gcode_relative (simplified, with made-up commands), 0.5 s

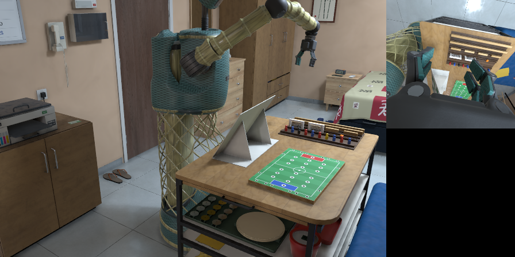R 617 282 384, -8 -22 -97, 94 -33 -1, 80. Base. Camera 827 -1996 749, -37 86 -34, 92 39 -1

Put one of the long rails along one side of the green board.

G91 G1 X40.0 Y-16.0 Z-54.2 A2.7 B-1.0 C-20.3 S67.7
